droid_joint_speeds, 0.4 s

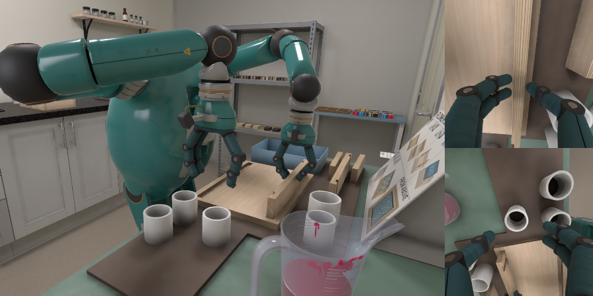R joints 53 85 -30 118 96 -100 -124, 374 -348 1010, -1 0 -100, -99 17 1, 71, tips 0 -45 145, 12 43 146, -12 43 146. L joints 119 18 -110 72 -55 64 63, 463 -64 933, -4 1 -100, 100 -2 -4, 21, tips 0 20 144, 12 -18 146, -12 -18 146. Torso joints 481. Base. Camera 631 -788 1214, -46 84 -28, 87 48 3

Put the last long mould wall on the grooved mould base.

[0.00, 0.00, 0.00, 0.00, 0.00, 0.00, 0.00, 0.43, 0.000, 0.000, 0.000, 0.000, 0.000, 0.000, 0.000, 0.000, 0.000, 0.06, 0.32, -0.03, 0.05, 0.04, 0.10, -0.26, 0.78, 0.000, 0.005, 0.003, 0.000, -0.005, 0.000, 0.000, -0.005, 0.000, 0.000, 0.000, 0.000, 0.000]
